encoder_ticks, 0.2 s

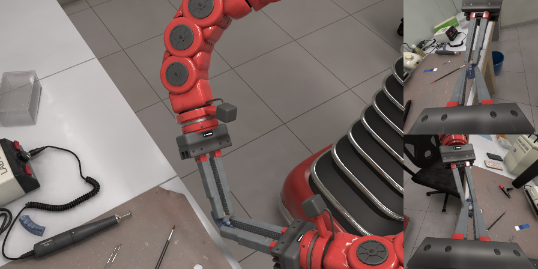R joints -33 29 25 -7 61 -25 43, 696 48 92, 18 80 -57, 97 -4 24, 9. L joints 35 12 -11 14 46 -29 79, 696 77 74, 41 -80 -44, -91 -33 -25, 17. Torso joints 673. Camera 904 306 741, -32 -50 -80, -85 53 1
1668,2374,2327,1963,2744,1761,2536,9,2443,2186,1921,2204,2572,1718,2947,17,673

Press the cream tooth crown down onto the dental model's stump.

1672,2372,2323,1964,2750,1761,2537,0,2443,2186,1921,2204,2572,1718,2947,0,673
